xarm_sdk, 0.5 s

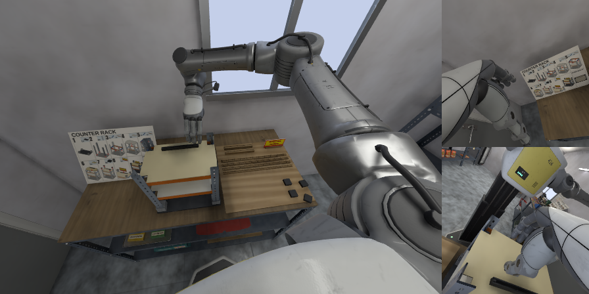R 553 -111 1210, -20 12 -97, -91 35 23, 49, tips 13 18 134, 25 83 136, 7 84 135, -11 84 131. L 537 442 1434, 0 0 -100, -100 0 0, 104, tips 9 10 133, 25 -112 135, 7 -113 135, -11 -113 131. Base. Head -23 47. Camera 130 -29 1599, 63 -27 -73, -39 -92 0
right.set_servo_cartesian([553.1, -111.2, 1210.2, 166.8, 2.3, -111.9])
right.set_gripper_position(403)
right.move_thumb(13.3, 18.2, 134.1)
right.move_index(25.4, 83.5, 135.5)
right.move_middle(6.8, 83.7, 135.4)
right.move_ring(-11.4, 84.5, 131.4)
left.set_servo_cartesian([536.9, 441.7, 1433.6, 179.9, -0.2, -90.0])
left.set_gripper_position(850)
left.move_thumb(8.8, 9.9, 133.1)
left.move_index(24.9, -112.5, 134.8)
left.move_middle(6.5, -112.6, 135.3)
left.move_ring(-11.3, -113.2, 131.3)
base.move(0.0, 0.0, 0.0)
head.move(-22.8, 46.9)

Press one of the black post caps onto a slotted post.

right.set_servo_cartesian([488.7, -212.1, 1163.2, 158.0, 1.1, -129.0])
right.set_gripper_position(405)
right.move_thumb(13.0, 18.0, 134.1)
right.move_index(25.3, 83.6, 135.5)
right.move_middle(6.8, 83.8, 135.4)
right.move_ring(-11.4, 84.8, 131.4)
left.set_servo_cartesian([536.4, 442.2, 1433.6, 179.9, -0.1, -90.0])
base.move(0.0, 0.1, 0.0)
head.move(-22.9, 47.0)
